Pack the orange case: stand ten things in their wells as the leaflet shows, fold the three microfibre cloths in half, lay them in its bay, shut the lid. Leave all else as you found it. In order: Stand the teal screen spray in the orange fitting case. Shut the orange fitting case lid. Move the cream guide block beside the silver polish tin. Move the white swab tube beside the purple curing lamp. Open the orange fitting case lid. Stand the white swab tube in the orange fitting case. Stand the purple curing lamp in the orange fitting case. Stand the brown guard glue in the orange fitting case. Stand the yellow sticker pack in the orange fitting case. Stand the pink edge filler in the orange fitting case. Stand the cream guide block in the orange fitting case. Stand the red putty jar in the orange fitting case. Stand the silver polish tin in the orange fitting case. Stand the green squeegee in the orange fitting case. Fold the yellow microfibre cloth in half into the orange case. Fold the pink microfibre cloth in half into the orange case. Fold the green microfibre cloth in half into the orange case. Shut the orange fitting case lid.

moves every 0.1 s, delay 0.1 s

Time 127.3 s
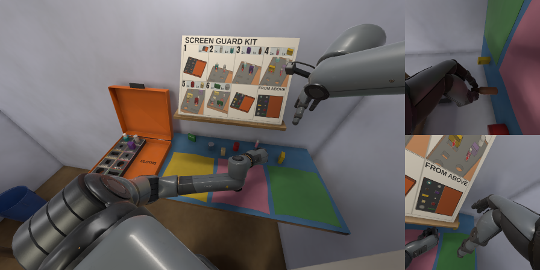C543 R582563349500600501557499582096t517487622i529606623m506607625r482607621e580491240 L564635360518555581403525505001t516467623i524445625m506456565r487458558e443616303 E535542

L458496493503502498500
L460497497503501499500
L463497500503499499500e466492485
L464496502502498499500
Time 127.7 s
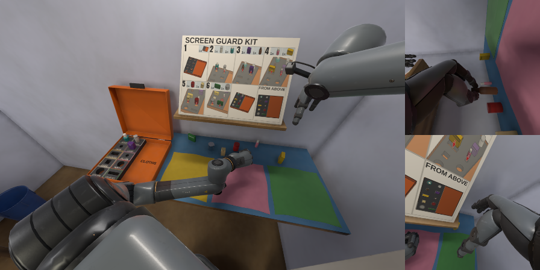C542 R583563349500600501557499582096t517487622i529606623m506607625r482607621e580491240 L546633358521551583404528507001t516467623i524445625m506456565r487458558e426613296 E535542

L464497502502498500500
L464497503502498500500
L464497503501497500500
L463497504501497500500
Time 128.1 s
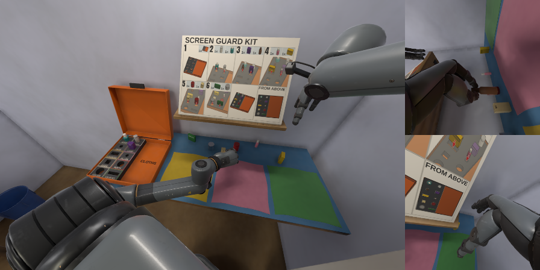C543 R582563349500600501557499582096t517487622i529606623m506607625r482607621e580491240 L530631358519549585404528505001t516467623i524445625m506456565r487458558e414609288 E535542

L463497504501497500500
L462498504502497500500
L463497505502497500500
L463498505
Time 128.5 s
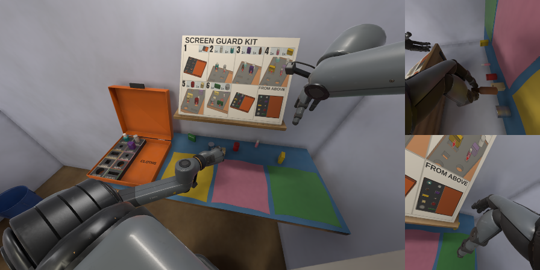C543 R582563349500600501557500582096t517487622i529606623m506607625r482607621e580491240 L513630360516548587404528502001t516467623i524445625m506456565r487458558e405605276 E535542

L462498505501498500500
L462498505501497500500
L462498505502497500500
L462498504502497500500t503495499i499507498
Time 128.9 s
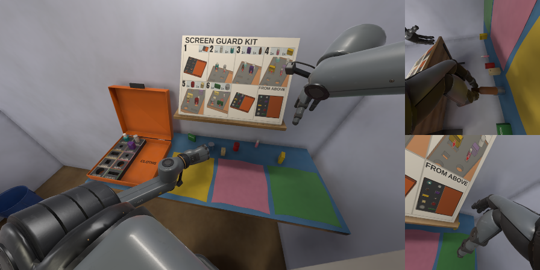C543 R582563349500600501557499582096t517487622i529606623m506607625r482607621e580491240 L499629362513547588404528499001t516467623i524445625m506456565r487458558e402603265 E535542

L462499504501497500500
L463499504501497500500
L463499504
L463498504500499500500
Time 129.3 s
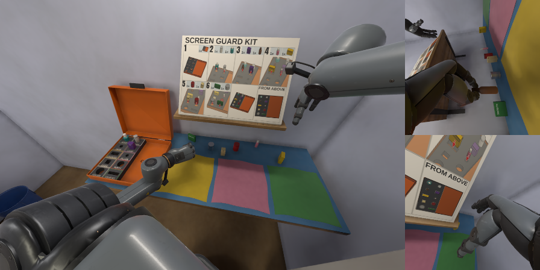C542 R582563349500600501557499582096t517487622i529606623m506607625r482607621e580491241 L482628364510545589404529496001t517468623i524445625m506456565r487458558e403603252 E535542

L463498504499499500500
L462498504
L462498503499499500500
L462498503e499494490
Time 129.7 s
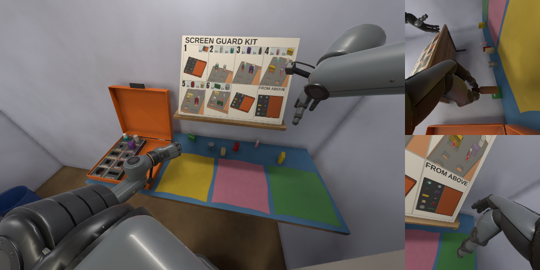C543 R582563349500600501557499582096t517487622i529606623m506607625r482607621e580491240 L463627366509546589404529495001t517468623i524445625m506456565r487458558e401599244 E535542

L463498503499500500500e499495492
L463498503499500500500
L462498503
L462498504499499500500
